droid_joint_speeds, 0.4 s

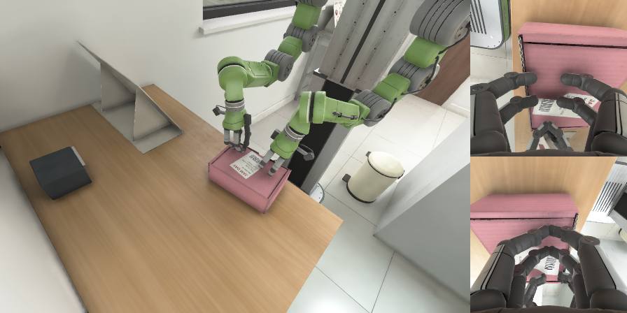R joints -5 -9 60 57 144 137 -50, 503 -97 95, -2 25 -97, -99 -14 -2, 0, tips 18 -4 144, 18 5 144, -18 5 146, -18 -4 146. L joints -19 -15 56 69 145 123 -12, 482 24 82, 13 -19 -97, 98 18 9, 28, tips 18 22 130, 18 -22 130, -18 -22 130, -18 19 129. Torso joints 737. Base. Camera 963 218 619, -57 -40 -72, -66 74 11

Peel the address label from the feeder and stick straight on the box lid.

[0.00, 0.00, 0.00, 0.00, 0.00, 0.00, 0.00, 1.00, 0.000, 0.000, 0.000, 0.000, 0.000, 0.000, 0.000, 0.000, 0.000, 0.000, 0.000, 0.000, -0.18, -0.07, -0.10, 0.23, -0.18, -0.21, 0.79, 1.00, 0.000, -0.038, -0.017, 0.000, 0.053, -0.028, 0.000, 0.056, -0.037, 0.000, -0.057, -0.037, 0.000, 0.000, 0.000, 0.000]
